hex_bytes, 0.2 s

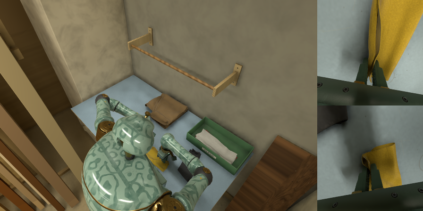R 13 1144 634, -9 99 -8, -71 -12 -69, 7. L -141 1144 786, -9 99 -7, -71 -11 -70, 11. Base. Camera 1158, -2 70 71, 100 2 0

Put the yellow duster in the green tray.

7FD8107BE82980881BEEA80580A7BF80F802800F32800800800
